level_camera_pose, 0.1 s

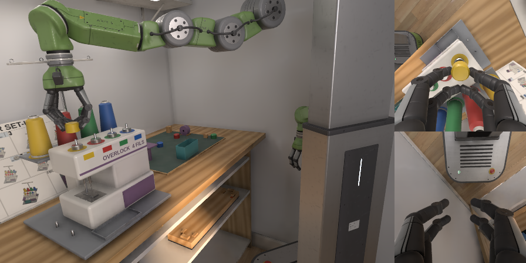R 480 549 1188, 0 100 0, -95 0 -32, 40, tips 18 -28 146, 18 28 147, -18 28 147, -18 -28 147. L -339 146 665, 0 100 0, -96 0 -29, 26, tips 18 21 146, 18 -21 146, -18 -5 141, -18 6 142. Base. Camera 1236, -2 27 96, 100 7 0
R620637547500600500405500468040t500500500i500500500m500500500r500500500 L415537416500600500404500471026t500500500i500500500m500500500r500500500 B500500500

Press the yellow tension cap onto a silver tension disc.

L415537417500600500404500471010t500482493i500527489m500509495r500490495
